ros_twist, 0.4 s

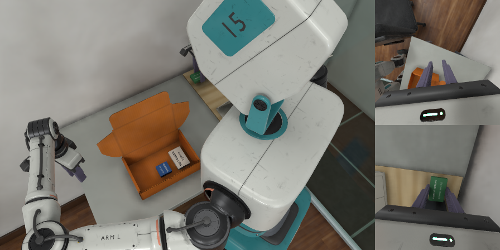R 551 -430 794, 1 -1 -100, 91 -41 1, 49. L 528 285 961, 0 0 -100, 99 11 0, 31. Base. Camera -41 384 1847, 37 -43 -82, -80 -60 -4

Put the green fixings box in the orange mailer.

right_twist: {linear: {x: -0.172, y: 0.166, z: 0.086}, angular: {x: 0.00, y: 0.00, z: 0.59}}
right_gripper: {position: 0.039}
left_twist: {linear: {x: 0.000, y: 0.000, z: 0.000}, angular: {x: 0.00, y: 0.00, z: 0.00}}
left_gripper: {position: 0.031}
cmd_vel: {linear: {x: 0.000, y: 0.000}, angular: {z: 0.000}}
